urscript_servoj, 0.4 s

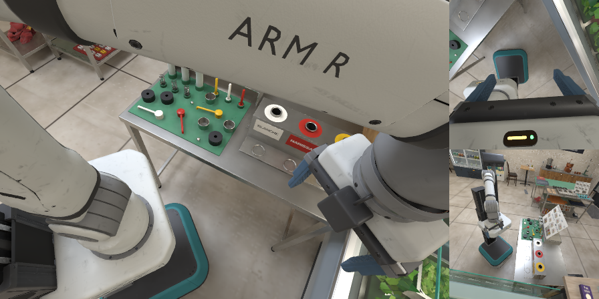R joints 33 -4 105 0 79 -33, 373 -210 400, 0 1 -100, 1 -100 -1, 110. Torso joints 445. Base. Camera 199 -208 687, 29 44 -85, 90 -42 9
servoj([0.5708, -0.0751, 1.8408, -0.0012, 1.3768, -0.5791])
rq_move(0)
set_torso([0.445])
set_base([0.000, 0.000, 0.0000])

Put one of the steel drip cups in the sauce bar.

servoj([0.5806, -0.0760, 1.8426, 0.0025, 1.3757, -0.5901])
set_base([-0.002, 0.001, 0.1747])
